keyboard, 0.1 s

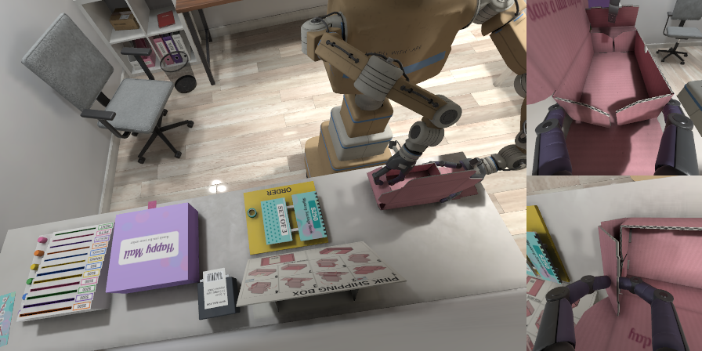R 323 875 374, -29 92 -25, 95 32 4, 2, tips 0 -12 131, 0 6 131. L 532 936 402, -88 47 -12, -13 1 99, 126, tips 0 74 146, 0 -75 146. Base. Camera 1767, -11 89 44, 99 12 0

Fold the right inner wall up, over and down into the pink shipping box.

R> d2 r2 l1 x2 L> x8
